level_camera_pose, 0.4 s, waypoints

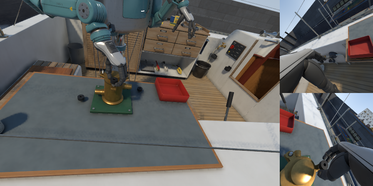R -44 287 411, -1 100 0, 76 1 -64, 34, tips 15 22 124, 24 72 125, 7 71 126. L 297 179 854, 0 100 0, -74 0 67, 96, tips 15 12 123, 21 -106 124, 4 -106 125. Base. Camera 464, 12 63 77, 98 -19 0
R489572353499600500576501436034t500500500i500500500m500500500 L574545464500600500426500567096t500500500i500500500m500500500 B500500500

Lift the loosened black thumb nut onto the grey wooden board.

R489572353499600500504500400032t500503500i500498500m500497500
